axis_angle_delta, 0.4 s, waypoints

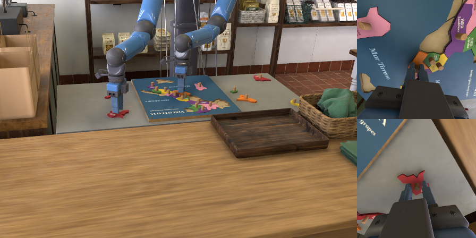R 522 -550 17, 1 0 -100, 80 -59 1, 30. L 415 -223 26, 0 0 -100, 87 -50 0, 12. Base. Camera 2026 -866 719, -84 33 -44, 35 94 4

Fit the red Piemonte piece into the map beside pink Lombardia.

right position: 0.0 0.0 -0.6; rotation: -0.63 -0.63 -0.46 0.1; gripper: 0.0
left position: 0.0 0.0 -0.9; rotation: -0.80 -0.57 -0.19 0.1; gripper: 2.6
base: 0.0 0.0 0.0
